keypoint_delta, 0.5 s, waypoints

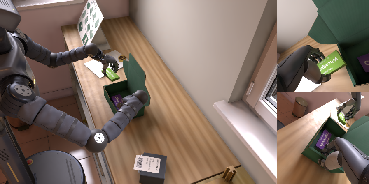R -18 1061 965, 0 100 -1, -45 1 89, 7, tips 15 34 125, 21 55 126, 4 56 125, -13 54 121, -28 53 109. L -131 1010 1241, 0 100 1, -82 1 -58, 50, tips 15 -11 124, 21 -77 125, 4 -76 125, -13 -75 121, -27 -73 109. Base. Camera 1945, 3 69 73, 100 -4 0

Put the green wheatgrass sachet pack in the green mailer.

R501500499497500507502499496t501506498i500496499m500500500r501498499l500500500 L560500381507500513493500483t501486499i500508499m500505499r500499501l500499500 B500500500
